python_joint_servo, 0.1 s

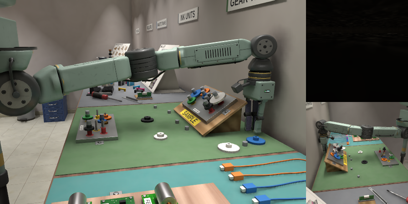R joints -22 98 87 45 86 98 156, 909 -11 842, 0 -1 -100, 0 -100 1, 19. Torso joints 568. Base. Camera 437 -672 1102, 21 95 -23, 98 -21 0
arm.servo_j([-0.386, 1.706, 1.513, 0.793, 1.509, 1.707, 2.730])
arm.gripper.move(0.019)
torso.move(0.568)
base.move(0.000, 0.000, 0.000)

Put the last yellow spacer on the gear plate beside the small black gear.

arm.servo_j([-0.383, 1.706, 1.513, 0.789, 1.509, 1.707, 2.731])
arm.gripper.move(0.000)
